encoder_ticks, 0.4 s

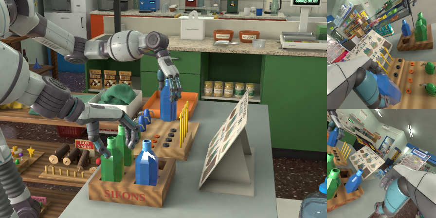R joints 42 105 -64 129 2 -9 83, 481 -445 256, 30 11 -95, 89 32 32, 49, tips 22 23 153, 30 93 154, 6 93 154. L joints 49 49 -37 98 77 -70 -30, 678 252 199, 1 1 -100, -51 86 0, 66, tips 22 -15 153, 34 -101 154, 9 -101 154. Torso joints 553. Camera 538 -1571 743, 6 95 -32, 100 -6 1
2521,3242,1320,3515,2075,1942,2994,49,22,23,153,30,93,154,6,93,154,2602,2604,1628,3168,2925,1257,1709,66,22,-15,153,34,-101,154,9,-101,154,553

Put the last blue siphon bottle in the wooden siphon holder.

2520,3242,1319,3515,2075,1941,2993,50,22,23,153,30,93,154,6,93,154,2596,2577,1601,3300,2848,1239,1865,51,24,-46,148,33,-85,153,8,-86,151,554
